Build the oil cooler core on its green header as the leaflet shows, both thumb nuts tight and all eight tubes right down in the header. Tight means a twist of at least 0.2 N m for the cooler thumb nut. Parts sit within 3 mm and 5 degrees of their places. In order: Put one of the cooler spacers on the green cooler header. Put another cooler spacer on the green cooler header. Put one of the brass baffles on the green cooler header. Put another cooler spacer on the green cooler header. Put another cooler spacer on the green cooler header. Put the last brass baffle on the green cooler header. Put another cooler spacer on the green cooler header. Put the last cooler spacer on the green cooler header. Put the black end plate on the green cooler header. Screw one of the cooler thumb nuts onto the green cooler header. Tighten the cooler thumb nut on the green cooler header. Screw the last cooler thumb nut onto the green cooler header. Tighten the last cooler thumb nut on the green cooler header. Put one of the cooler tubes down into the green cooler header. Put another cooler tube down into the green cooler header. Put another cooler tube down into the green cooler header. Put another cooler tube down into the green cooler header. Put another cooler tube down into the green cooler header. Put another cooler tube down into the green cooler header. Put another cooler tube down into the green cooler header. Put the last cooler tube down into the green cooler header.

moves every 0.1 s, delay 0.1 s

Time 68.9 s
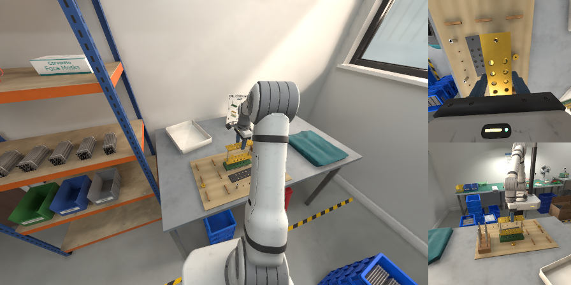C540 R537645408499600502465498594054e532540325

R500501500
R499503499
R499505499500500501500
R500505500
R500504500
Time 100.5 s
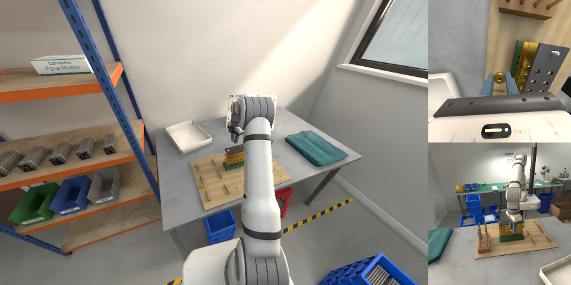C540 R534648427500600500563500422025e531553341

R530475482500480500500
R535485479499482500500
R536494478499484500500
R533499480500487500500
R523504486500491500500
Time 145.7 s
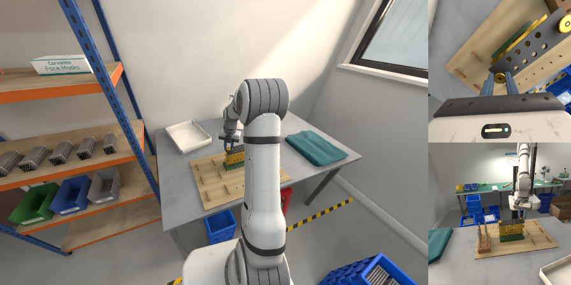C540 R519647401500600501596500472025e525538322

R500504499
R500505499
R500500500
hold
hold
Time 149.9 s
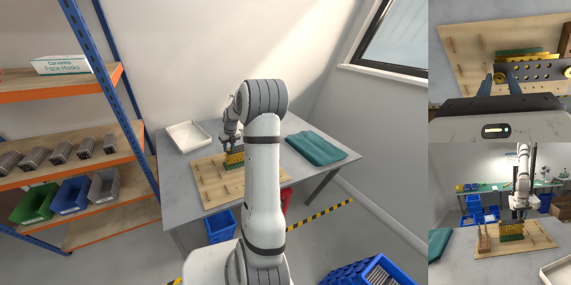C540 R520648401500600500593500535034e525538323

R500500500500486500500
R500500500500472500500
R500500500500459500500
R500500500500451500500
R500500500500449500500
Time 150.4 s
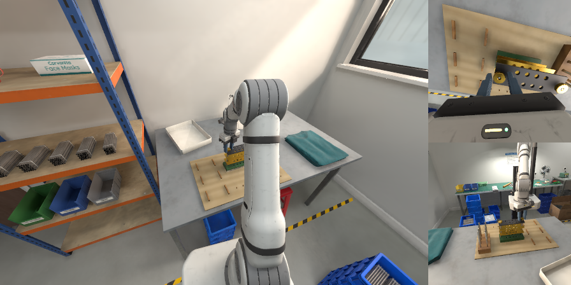C540 R519648401500600500566500575034e525538323

R500500500500449500500
R500499500500448500500
R500499500500448500500
R500500500500448500500
R500500500500448500500
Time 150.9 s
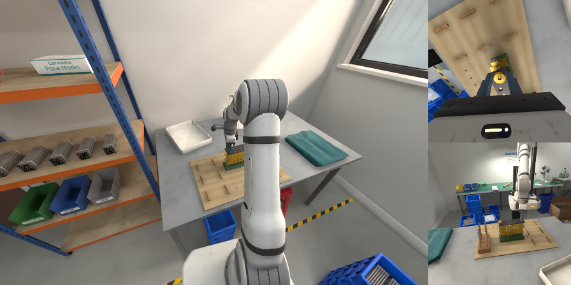C540 R519648401500600500475500597034e525538323

R500500500500448500500
R500500500500448500500
R500500499499448500500
R500500499499448500500
R500500500500448500500
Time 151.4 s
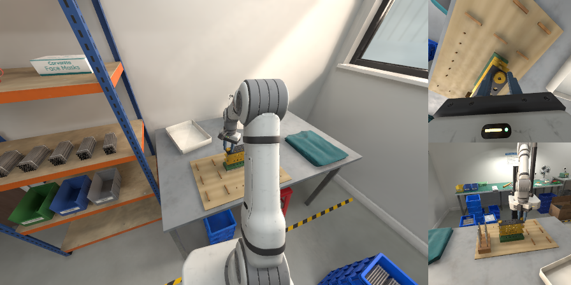C540 R519648401500600500406500533034e525538323

R500499500500448500500
R500499500500448500500
R500500500500448500500
R500500500500448500500
R500500500500448500500
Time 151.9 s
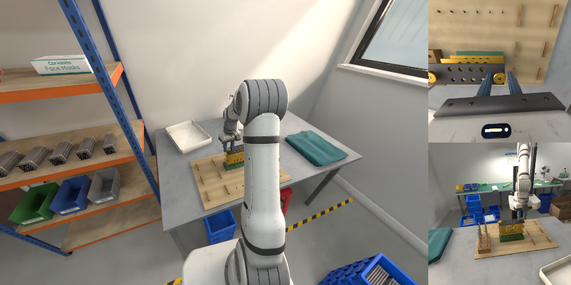C540 R519648401500600500420500440034e525538323

R500500500500448500500
R500500500500448500500
R500499500500448500500
R500499500500448500500
R500500500500448500500
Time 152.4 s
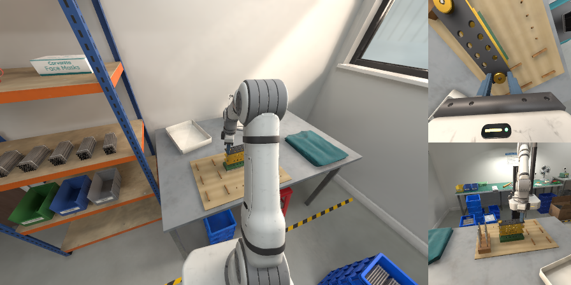C540 R519648401500600500506500400034e525538323

R500500500500448500500
R500500500500448500500
R500499499500450500500
R500500499500456500500
R500500500500465500500
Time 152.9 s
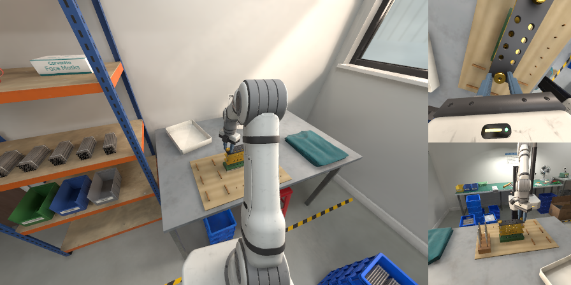C540 R519648401500600500585500448034e525538323

R500500500500480500500
hold
hold
R501500500500500500483
hold
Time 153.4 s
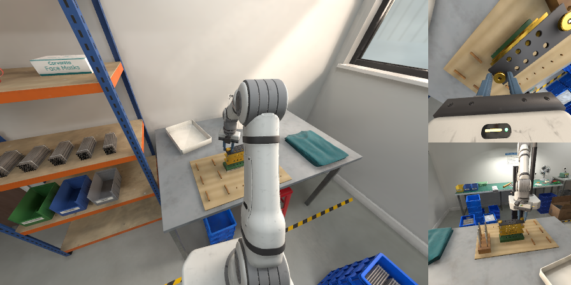C540 R519648401501600500596499471034e525538323

hold
R500499500
hold
hold
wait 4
R500498500500514500500
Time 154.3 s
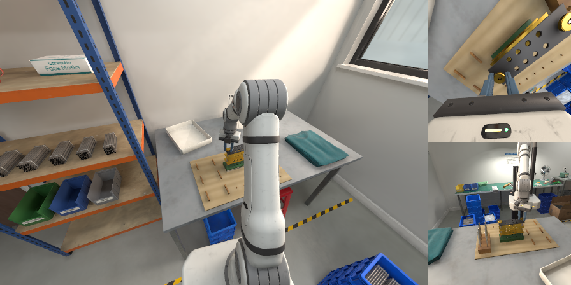C540 R519648401501600500596499471025e525538323

R500498500501530500500
R500498500501541500500
R500499500500548500500
R500499500500551501500
R500499500500552500500
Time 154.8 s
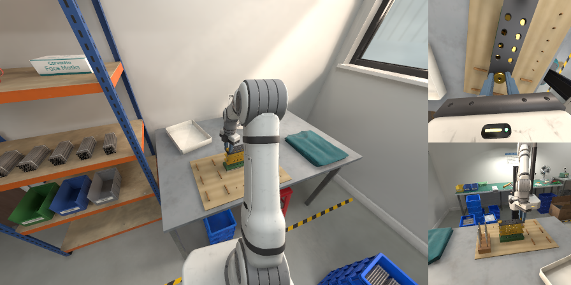C540 R519648401500600500548500412025e525538323

R500499500500552500500
R500499500501552500500
R500499500500552500500
R500499500500552500500
R500499500500552500500
